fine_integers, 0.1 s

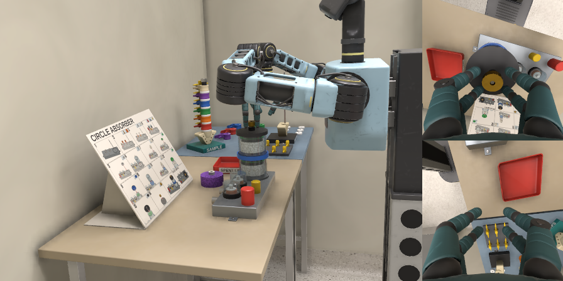R 361 -298 219, 1 1 -100, 99 -11 1, 33, tips 19 -25 131, 19 25 131, -19 25 131, -19 -25 131. L 367 -67 224, 0 0 -100, -25 97 0, 37, tips 19 27 131, 19 -27 132, -19 -24 132, -19 24 132. Base. Camera 69 1327 506, 29 -93 -23, -96 -29 -5
36097,-29819,21939,23429,20894,181,3308,1850,-2469,13095,1857,2459,13069,-1857,2485,13089,-1857,-2450,13089,36656,-6732,22403,-3894,31162,-4,3740,1870,2664,13113,1857,-2695,13162,-1857,-2355,13151,-1857,2366,13151,0,0,0

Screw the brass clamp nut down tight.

36136,-29769,21948,23422,20888,173,3357,1834,-2572,13047,1857,2561,13052,-1857,2445,13080,-1857,-2402,13100,36833,-6553,22495,-9905,29822,-46,3355,1843,2473,13107,1857,-2498,13153,-1857,-2408,13107,-1857,2306,13155,2,4,-1
